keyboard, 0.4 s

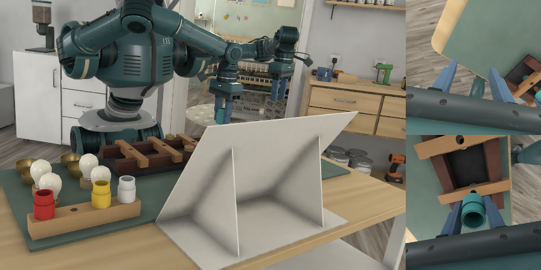R 92 314 1197, 0 100 0, -57 0 82, 37. L 290 254 1346, 0 100 -1, -57 -1 -82, 56. Base. Camera 444, 3 30 95, 100 -10 0

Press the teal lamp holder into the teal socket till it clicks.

R> d1 f10 w3 x36
